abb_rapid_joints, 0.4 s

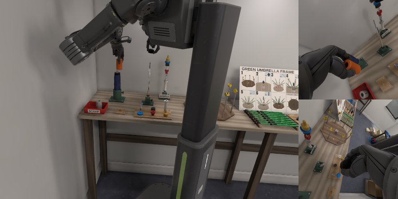R joints 124 38 -140 128 119 -68 -132, 332 -192 361, 21 6 -98, -94 -27 -22, 27, tips 13 20 104, 21 58 105, 5 60 106, -9 36 47, -18 35 42. L joints 48 23 -67 111 41 -71 21, 441 -49 297, 0 1 -100, -59 81 0, 26, tips 13 -19 104, 20 -56 105, 5 -58 105, -8 -35 48, -18 -35 43. Torso joints 922. Base. Camera -380 720 545, 56 -73 -39, -77 -63 6
T_ROB_R: MoveAbsJ [123.9,38.5,-139.7,127.7,119.1,-68.5,-131.9], vmax, fine, tool0;
T_ROB_R: g_MoveTo 26.8;
T_ROB_R: Set_thumb [13.0,19.7,104.5];
T_ROB_R: Set_index [20.5,58.5,105.3];
T_ROB_R: Set_middle [5.3,59.8,105.5];
T_ROB_R: Set_ring [-8.8,35.7,47.0];
T_ROB_R: Set_little [-18.4,35.5,42.5];
T_ROB_L: MoveAbsJ [47.8,23.0,-67.2,111.1,40.9,-70.9,21.4], vmax, fine, tool0;
T_ROB_L: g_MoveTo 26.0;
T_ROB_L: Set_thumb [12.8,-18.7,104.2];
T_ROB_L: Set_index [20.2,-56.3,105.1];
T_ROB_L: Set_middle [5.1,-58.3,105.4];
T_ROB_L: Set_ring [-8.2,-34.9,47.7];
T_ROB_L: Set_little [-18.2,-34.8,42.9];
Set_torso [922.3];
Set_base [0.0,0.0,0.0];

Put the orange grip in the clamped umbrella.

T_ROB_R: MoveAbsJ [123.9,38.5,-139.7,127.9,119.1,-68.4,-131.8], vmax, fine, tool0;
T_ROB_R: g_MoveTo 12.0;
T_ROB_R: Set_thumb [13.4,31.7,101.5];
T_ROB_R: Set_index [19.7,53.5,104.3];
T_ROB_R: Set_middle [5.2,52.3,103.4];
T_ROB_R: Set_ring [-9.0,36.0,47.0];
T_ROB_R: Set_little [-18.0,35.0,42.9];
T_ROB_L: MoveAbsJ [61.9,9.1,-68.6,86.1,50.8,-66.9,15.2], vmax, fine, tool0;
T_ROB_L: g_MoveTo 11.4;
T_ROB_L: Set_thumb [13.8,-36.5,100.3];
T_ROB_L: Set_index [19.0,-49.3,103.0];
T_ROB_L: Set_middle [5.0,-48.5,101.6];
T_ROB_L: Set_ring [-8.2,-35.6,46.9];
T_ROB_L: Set_little [-18.0,-34.9,42.8];
Set_base [0.1,-0.1,0.0];
